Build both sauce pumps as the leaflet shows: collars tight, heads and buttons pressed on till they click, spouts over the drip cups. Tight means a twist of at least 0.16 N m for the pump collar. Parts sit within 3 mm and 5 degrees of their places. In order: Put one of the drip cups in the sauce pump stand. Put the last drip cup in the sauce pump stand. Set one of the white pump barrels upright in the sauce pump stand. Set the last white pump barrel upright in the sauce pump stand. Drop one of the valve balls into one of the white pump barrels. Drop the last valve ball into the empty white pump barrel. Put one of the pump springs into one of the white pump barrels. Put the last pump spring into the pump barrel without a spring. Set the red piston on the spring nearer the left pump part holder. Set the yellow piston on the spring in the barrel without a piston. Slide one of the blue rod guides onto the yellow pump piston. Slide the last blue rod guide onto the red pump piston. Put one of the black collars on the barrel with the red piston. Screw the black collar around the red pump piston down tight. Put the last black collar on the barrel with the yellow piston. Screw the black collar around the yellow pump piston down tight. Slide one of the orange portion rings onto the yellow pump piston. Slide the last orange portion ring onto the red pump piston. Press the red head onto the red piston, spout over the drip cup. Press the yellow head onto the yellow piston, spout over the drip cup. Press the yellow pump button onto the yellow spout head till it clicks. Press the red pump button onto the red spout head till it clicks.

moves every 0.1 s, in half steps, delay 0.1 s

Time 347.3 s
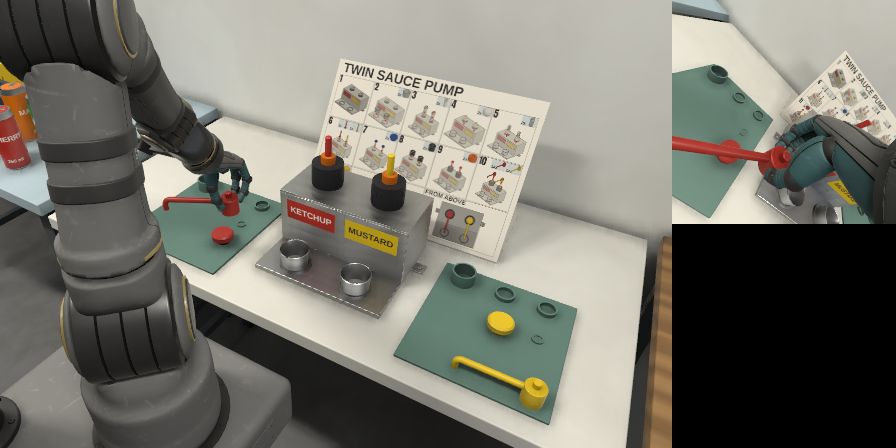C536 R458620431500600500553500585025t513520604i520558605m505557605e451525347

R557446523500454500500
R558448521500454500500
R560450523501456498500
R560452523501454498500
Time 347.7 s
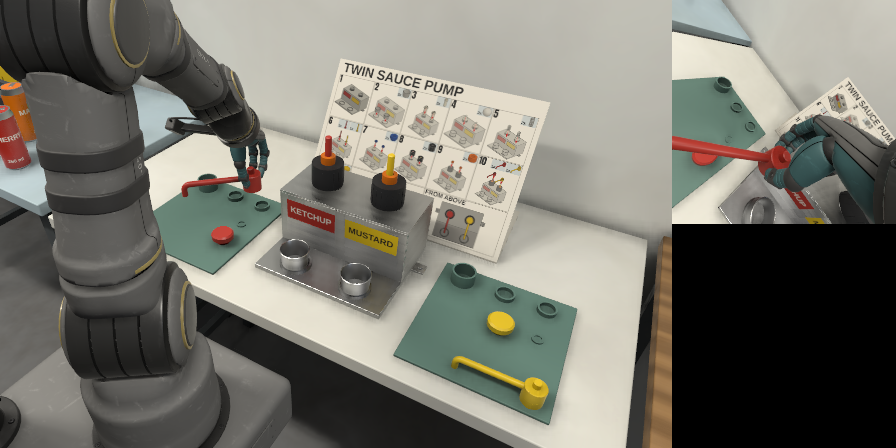C536 R468610435499600499528501596025t513520604i520558605m505557605e455524342

R561452524500454500500
R561450524500452500500
R561450527502452501500
R563450525502450501500
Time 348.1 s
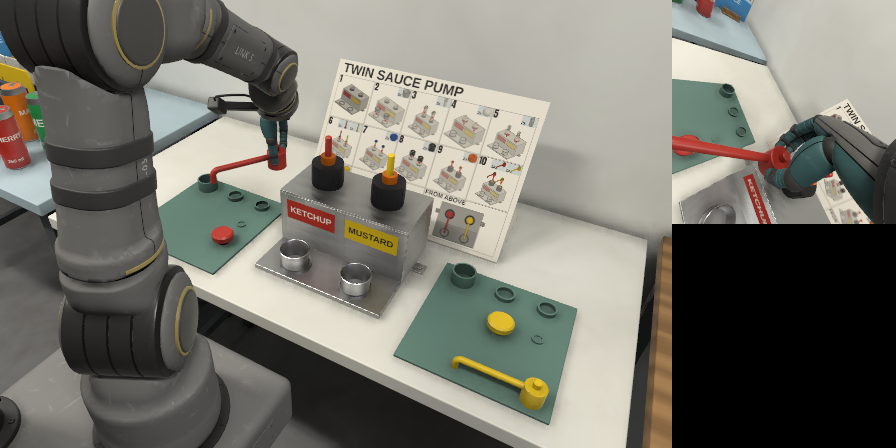C536 R479601439500600499502501600025t513520604i520558605m505558605e457525344

R564452527502450501500
R566452525501452498500
R566454525501454498500
R564458524500458500500
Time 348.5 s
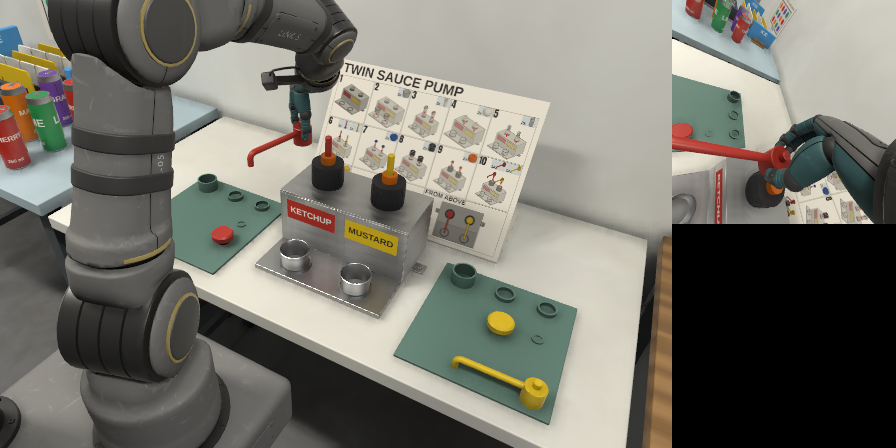C536 R490593444500600500473500596025t513520604i520558605m505557605e460527353

R558462521500464500500
R541474514500476500500
R520488507
R506498502
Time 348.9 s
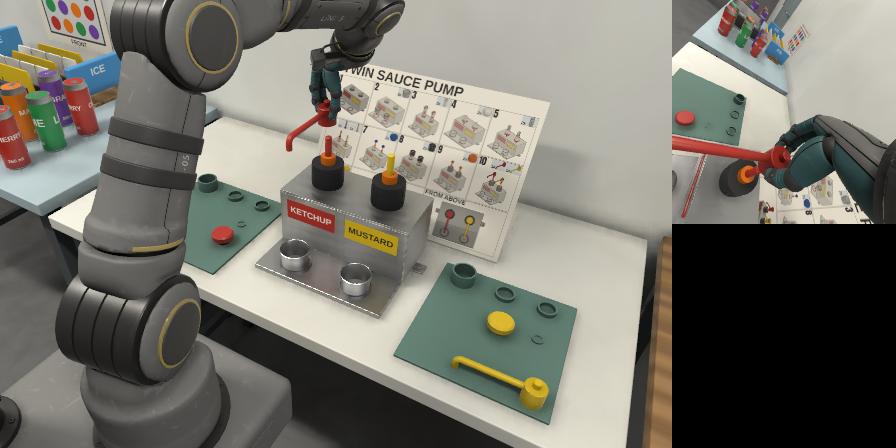C536 R499586447500600500454500589025t513520604i520558605m505557605e467532362

hold
hold
R500510500
R500518500500500503500
R502524501
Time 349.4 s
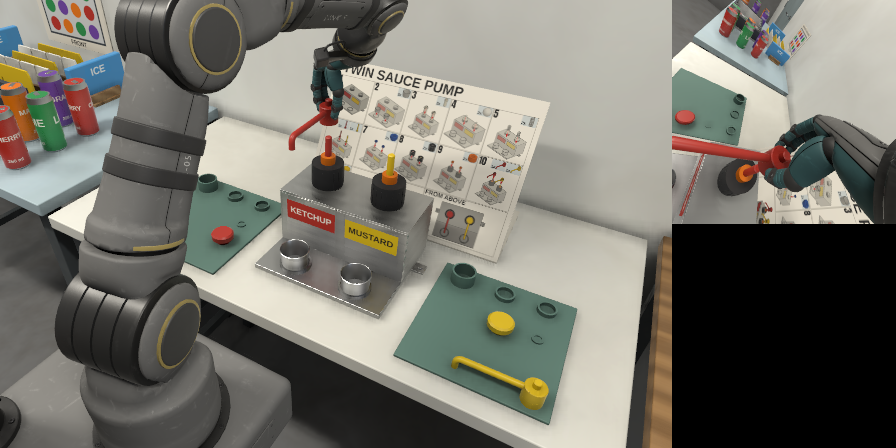C536 R499586447500600500454500589025t513520604i520558605m505557605e468533363

R503526500499500504500
R503524500
R500524500
R502522501499500502500
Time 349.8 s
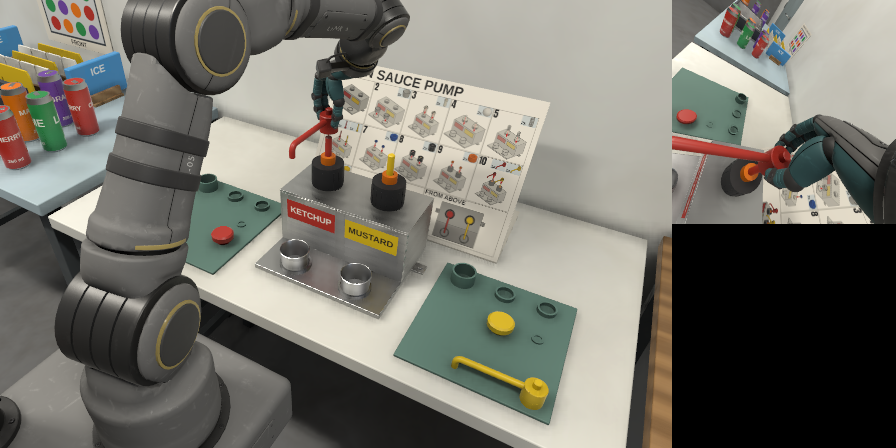C536 R499590447498600500454499589025t513520604i520558605m505557605e468533364

R500518500
R501516498
R501512498
hold
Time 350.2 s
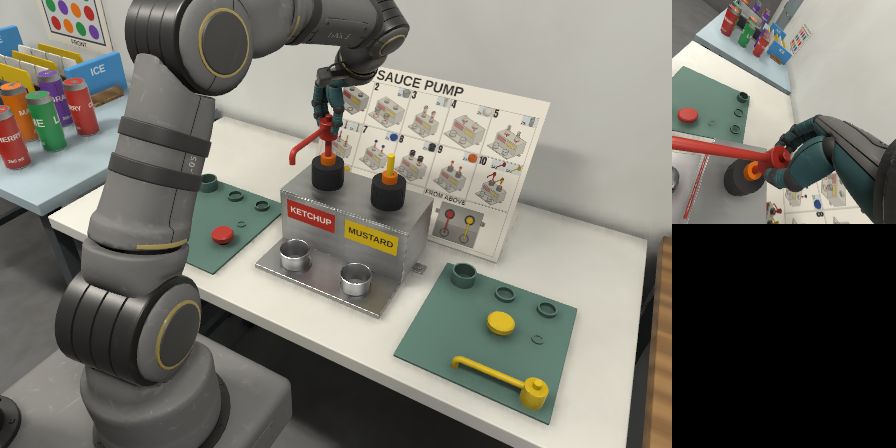C536 R499593447497600499454500589025t513520604i520558605m505558605e469534365

hold
R500504500
hold
hold
R500508500t501516496i499491498m501492497
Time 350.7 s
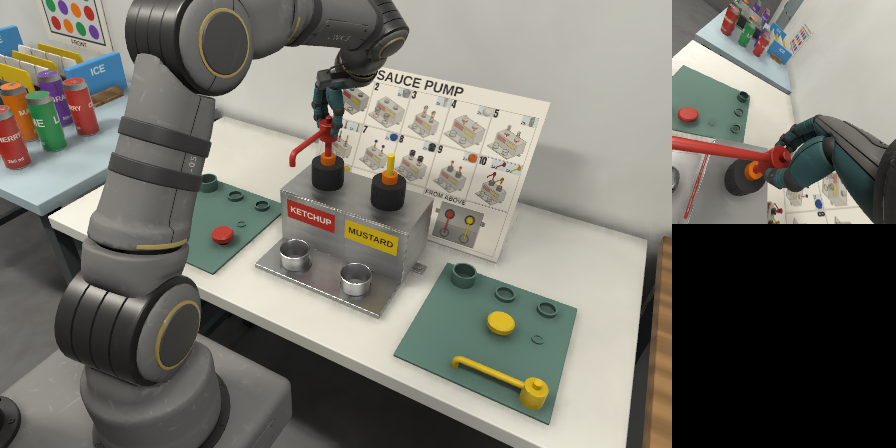C536 R499594447497600499454500589025t513520604i520558605m505558605e469534365

R500512500t501518495i499490497m500490497
R500516500t501519495i499489497
R503518500
R503520500t502519495
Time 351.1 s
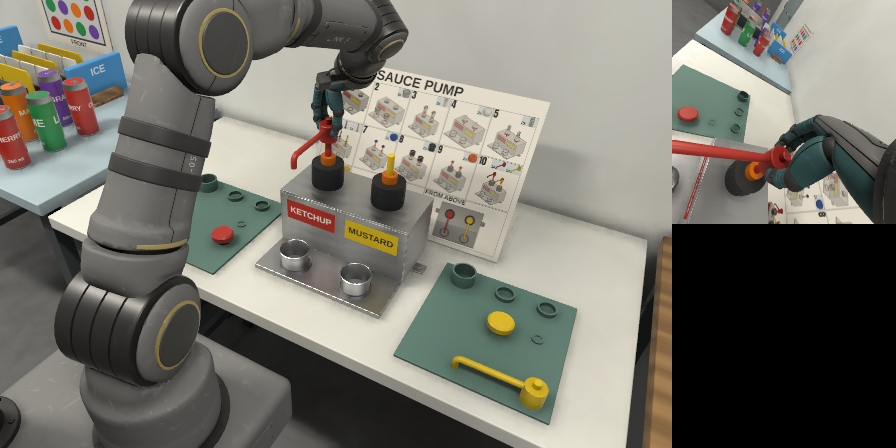C536 R499595447497600499454499589024t512520604i520557605m505557605e469534365

R501520498
R500522500
R500522500
R500524500
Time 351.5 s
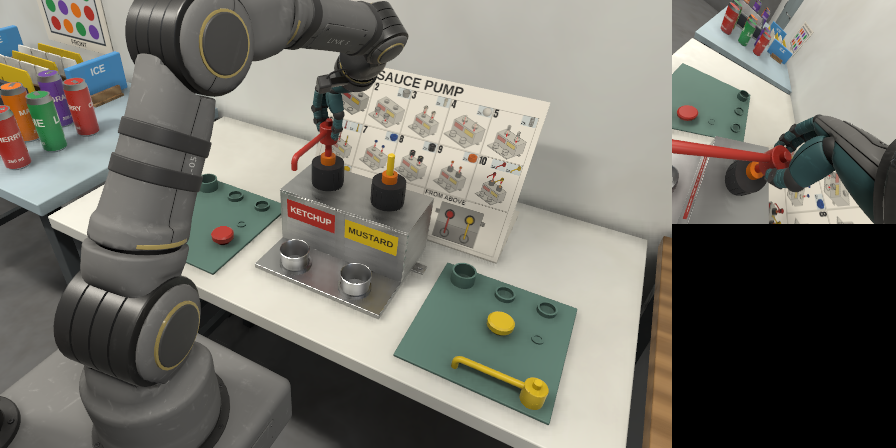C536 R499596447497600500454499589024t512520604i520557605m505557605e469534365

hold
R501510498
R501506498
R501502498
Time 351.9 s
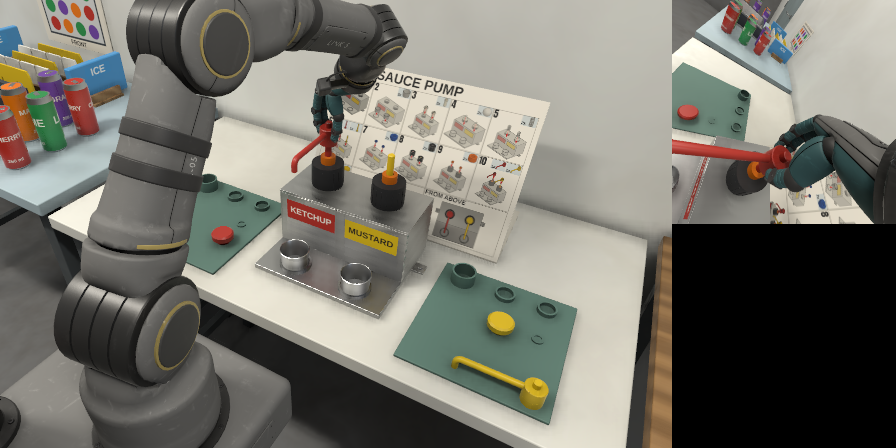C536 R499596447497600500454499589024t512520604i520557605m505557605e469534365

R500500500
R500500500
R500500500
hold
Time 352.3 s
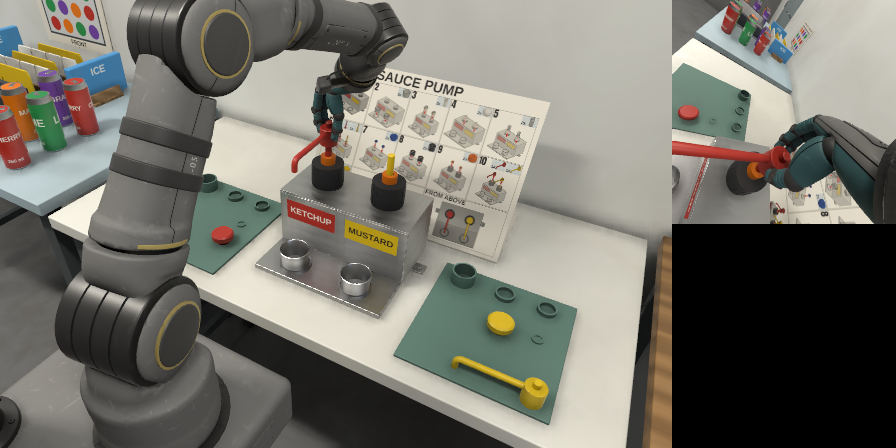C536 R499596447497600499454500589024t512520604i520557605m505557605e469534365

hold
Rt502510498i499495499m500495499
Rt500501500i500499500m500499500
Rt500499500i500501500m500501500
Rt500499500i500502500m500502500
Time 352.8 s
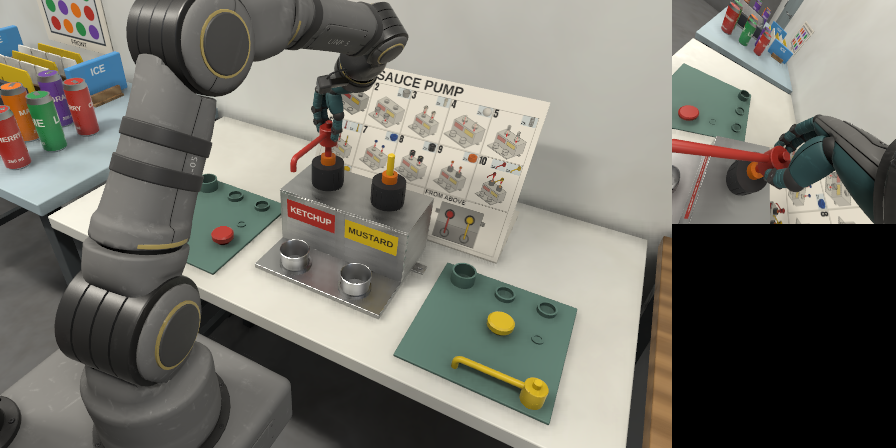C536 R499596447497600499454500589026t512519604i520557605m505557606e469534365

Rt500499500i500502500m500502500
Rt500498500i500503500m500503500
Rt500492500i500508500m500509500
Rt500494500m500508499
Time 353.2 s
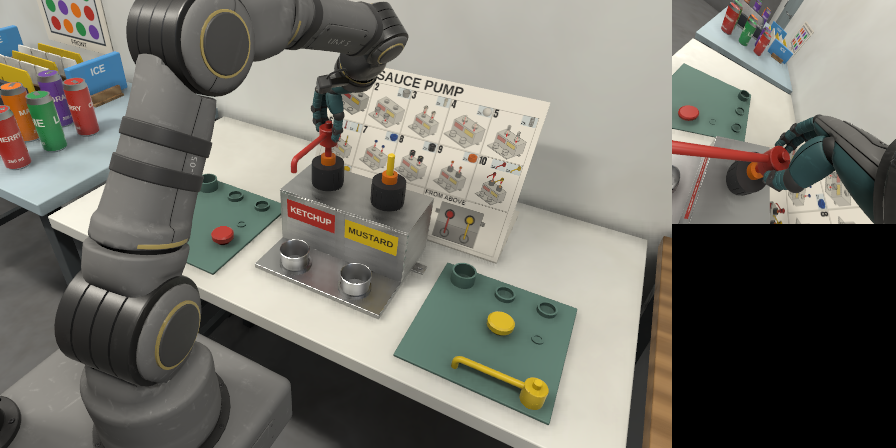C536 R499596447497600499454500589032t512516605i520561605m505561606e469534365

hold
hold
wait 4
R500474500e492498501
R503448497500502500500
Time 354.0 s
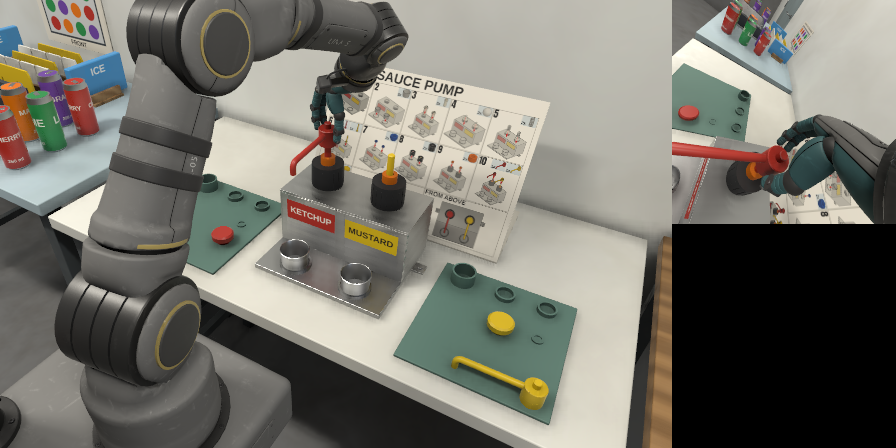C536 R499596447497600499454500589044t512511605i520567605m505568605e469534365

R510434488500508500500
R522444472500516500500
R544472443500524500500
R562496419500532500500
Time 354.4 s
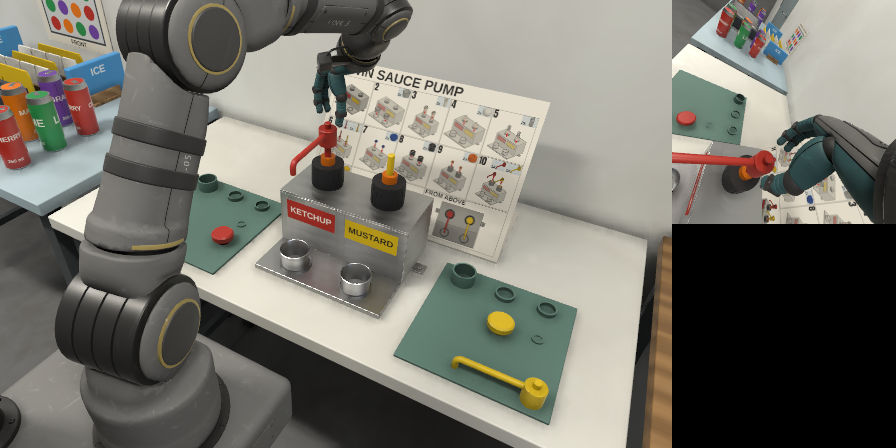C536 R501587445497600499457500590044t512511605i520567605m505568605e467532363

R577520402500536500500
R582534396498538499500
R581544395498538499500
R579548397498538499500
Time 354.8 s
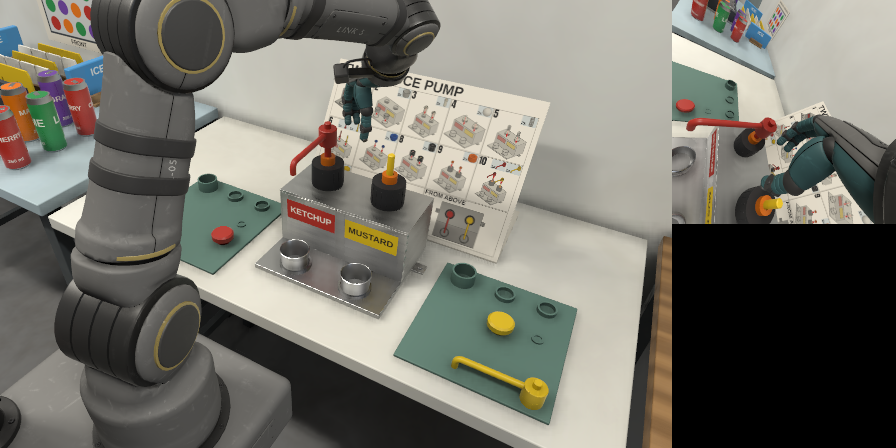C536 R513587430497600500476499597044t512511605i520567605m505568605e466528354

R578552398498536499500
R578554401498538499500
R577556400498538499500
R577558400498538499500
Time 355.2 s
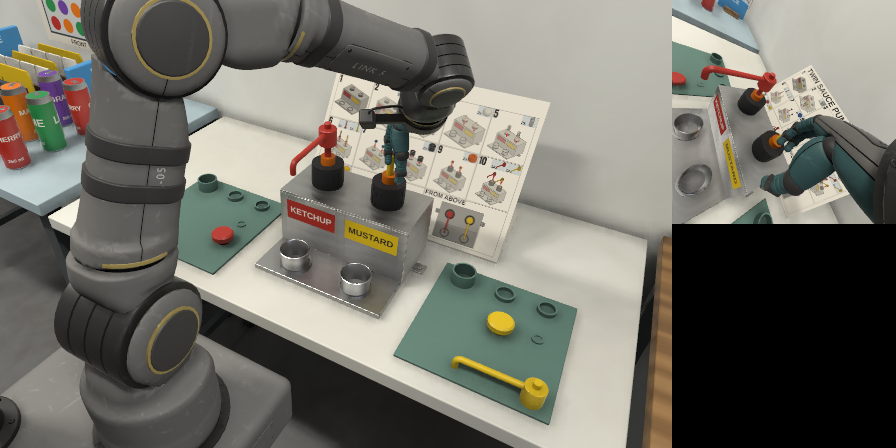C536 R526596413498600500499500600044t512511605i520567605m505568605e467527348

R577560400498538499500
R577562402498538499500
R576562404498538499500
R574564403498538499500
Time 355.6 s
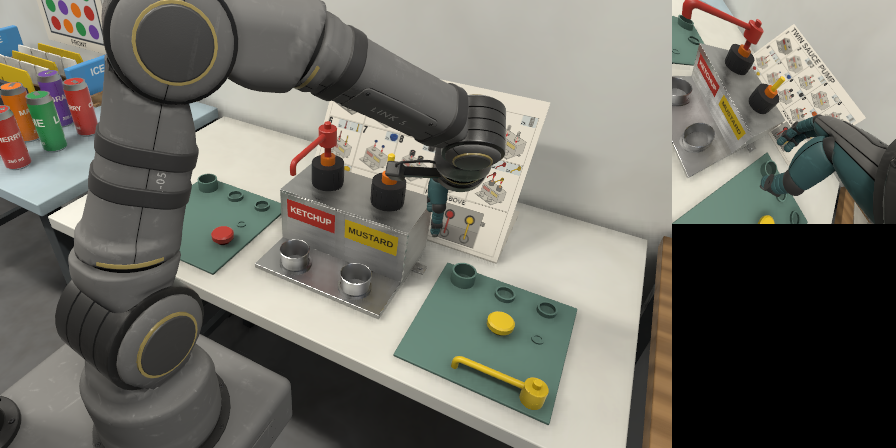C536 R540606395498600500522500598044t512511605i520567605m505568605e470527347

R574564403498538499500
R574566403498538499500e550526519
R576568404498538499500
R574568405500538497500
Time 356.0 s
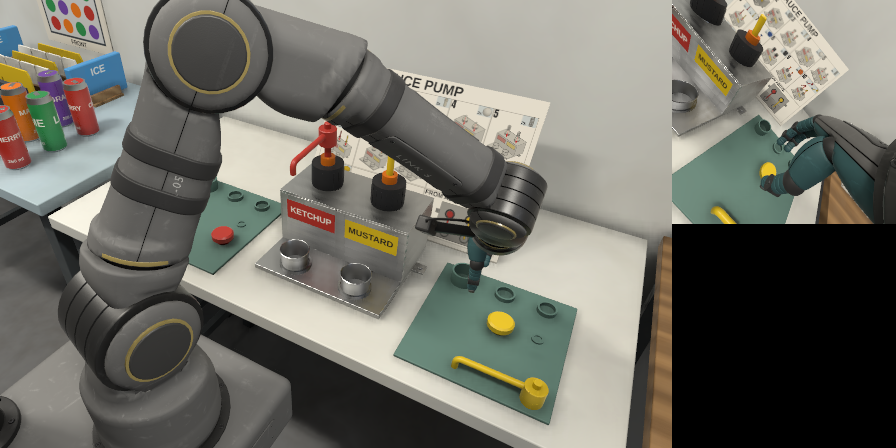C536 R553617378499600500543500590044t512511605i520567605m505568605e478530349

R573570407500538497500
R567570410500536497500
R557566425498530499500
R544554443498522499500
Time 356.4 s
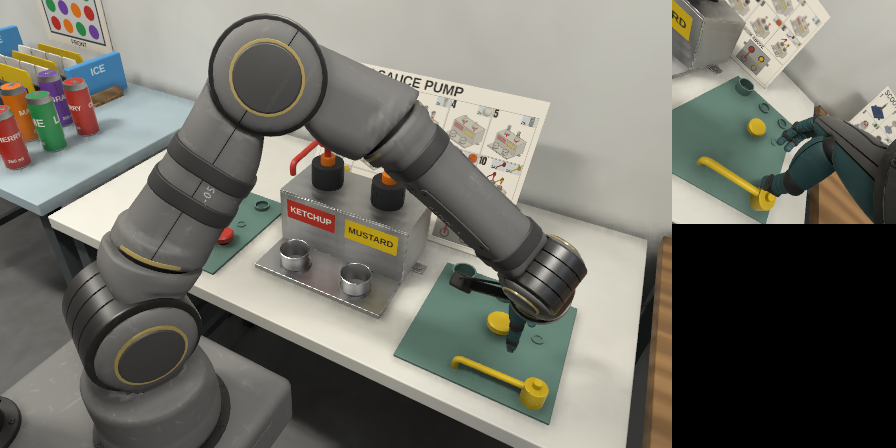C536 R566628362499600500562500578044t512511605i520567605m505568605e489537351

R525536468
hold
R501506498501502498500
hold
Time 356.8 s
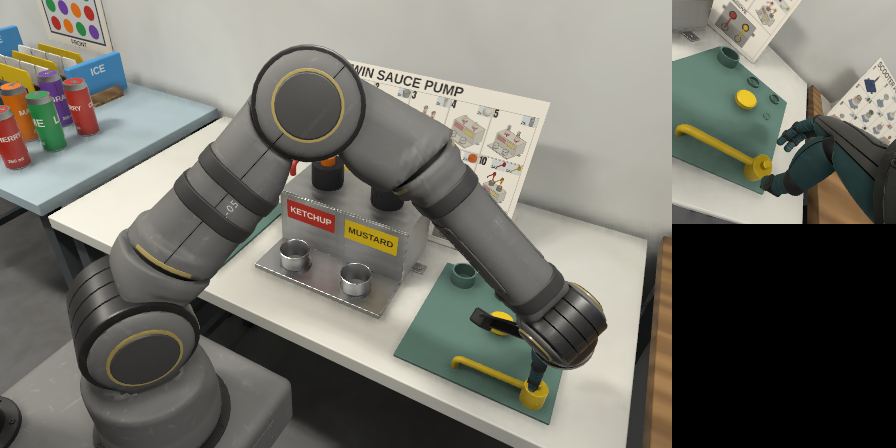C536 R572635355500600500570500572044t512511605i520567605m505568605e495542351

hold
R500518500
R500534500
R500548500
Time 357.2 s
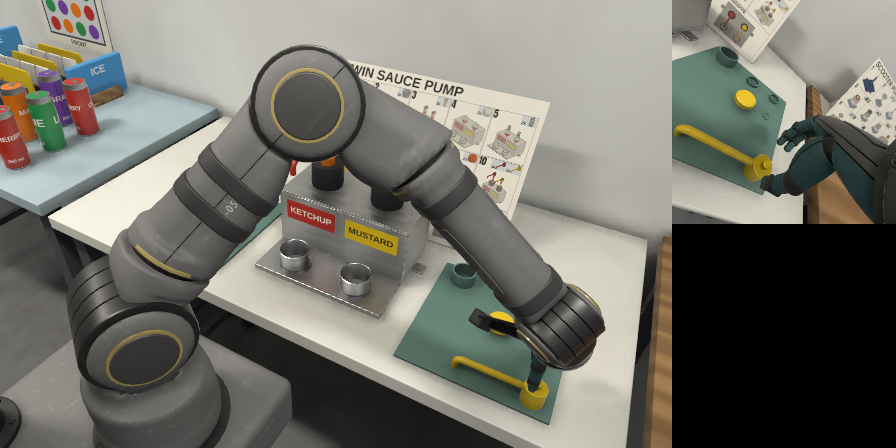C536 R572636355500600501570500571044t512511605i520567605m505568605e496542350

R500548500
R499540502
R500530500
hold
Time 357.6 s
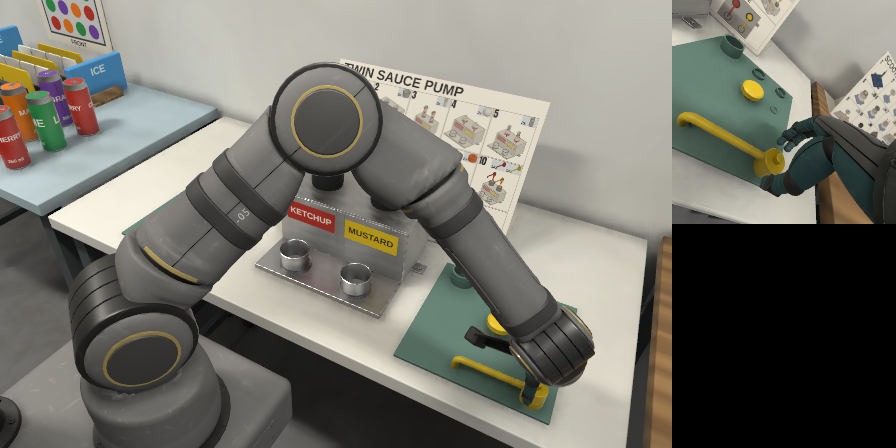C536 R571644355500600501570500571044t512511605i520567605m505568605e499545351

R500510500
hold
hold
hold
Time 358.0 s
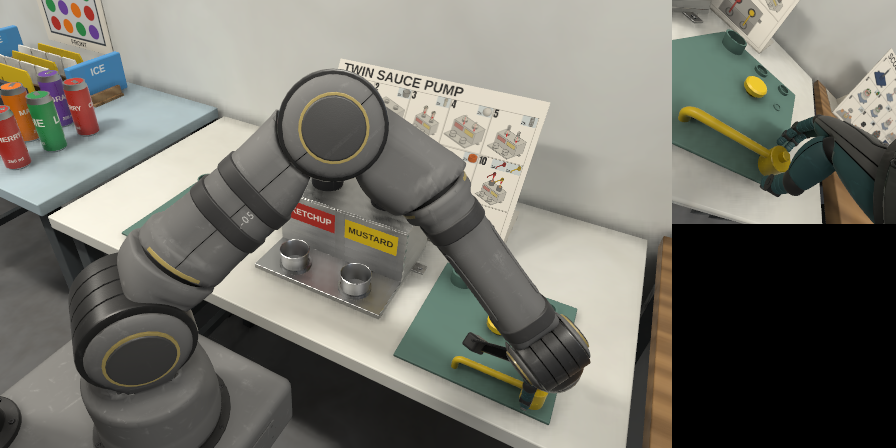C536 R571646355500600501570500571044t512511605i520567605m505568605e500546351

Rt501504500i500497500m500498500
Rt501506500i500495500m500495500
Rt500506500i500495500
Rt500505500i500495500m500495500
Rt500504500i500495500m500495500
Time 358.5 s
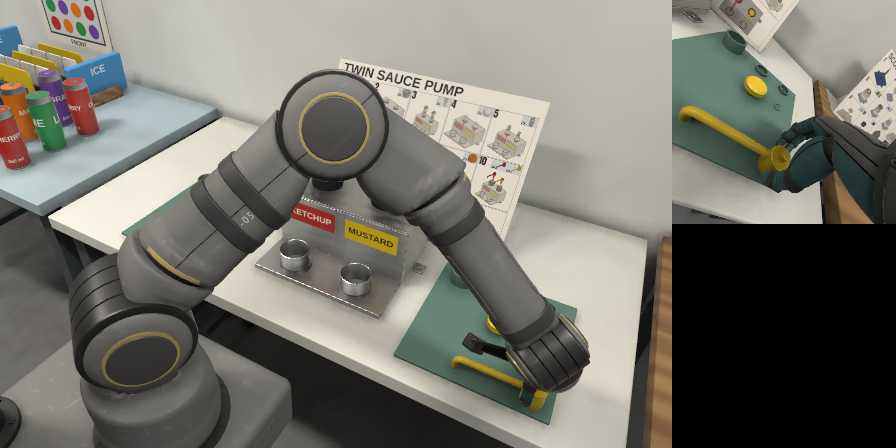C536 R571646355500600501570500571034t513516605i520562605m505564605e500546351

Rt500504500i500495500m500496500
Rt500504500i500494500m500495500
Rt500499500i499500500m500495500
Rt500504499i499498499m500499500
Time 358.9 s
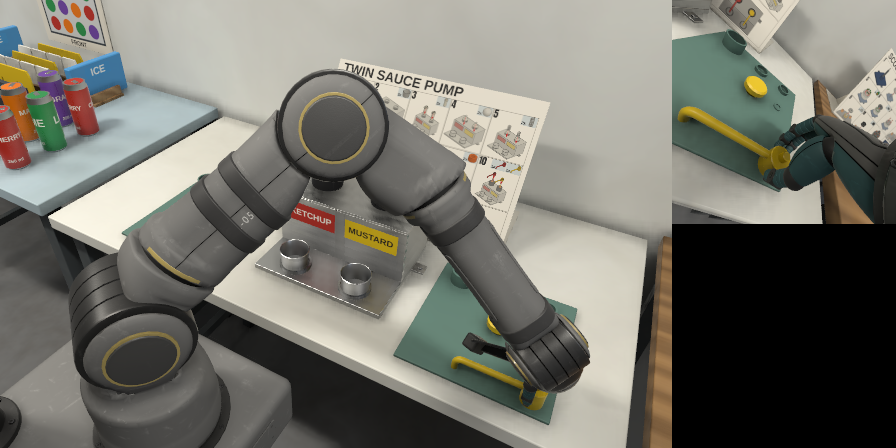C536 R571646355500600501570500571027t513519605i521558606m505559605e500546351

Rt501510498i499496499m500499499
Rt501515496i499494498m500497498
Rt501511498i499495499
Ri499494499
